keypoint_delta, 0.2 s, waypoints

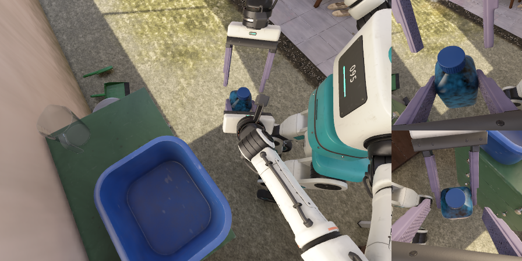R 140 532 363, -3 88 -47, -96 11 27, 98. L 138 598 330, 4 65 76, 100 0 -6, 71. Camera 767, -1 93 37, 100 1 0

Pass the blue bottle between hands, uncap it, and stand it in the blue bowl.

R498477471454516529553516552 L500500499491500502509499501
